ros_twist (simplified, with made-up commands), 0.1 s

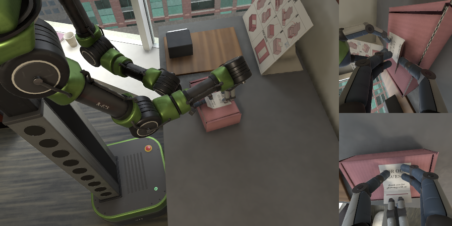R 564 -33 893, 0 0 -100, 5 -100 0, 23, tips 0 -20 145, 12 19 147, -12 20 147. L 485 -34 900, 83 15 -53, -52 -9 -85, 13, tips 0 15 145, 12 -15 147, -12 -15 147. Base. Camera 305 -640 1789, 2 55 -84, 97 -21 -11

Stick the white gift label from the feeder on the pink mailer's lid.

right_twist: {linear: {x: 0.002, y: -0.006, z: -0.035}, angular: {x: 0.00, y: 0.00, z: 0.00}}
right_gripper: {position: 0.023}
right_thumb: {thumb_x: 0.000, thumb_y: 0.000, thumb_z: 0.000}
right_index: {index_x: 0.000, index_y: 0.000, index_z: 0.000}
right_middle: {middle_x: 0.000, middle_y: 0.000, middle_z: 0.000}
left_twist: {linear: {x: 0.000, y: 0.000, z: 0.000}, angular: {x: 0.00, y: 0.00, z: 0.00}}
left_gripper: {position: 0.014}
left_thumb: {thumb_x: 0.000, thumb_y: 0.000, thumb_z: 0.000}
left_index: {index_x: 0.000, index_y: 0.000, index_z: 0.000}
left_middle: {middle_x: 0.000, middle_y: 0.000, middle_z: 0.000}
cmd_vel: {linear: {x: 0.000, y: 0.000}, angular: {z: 0.00}}
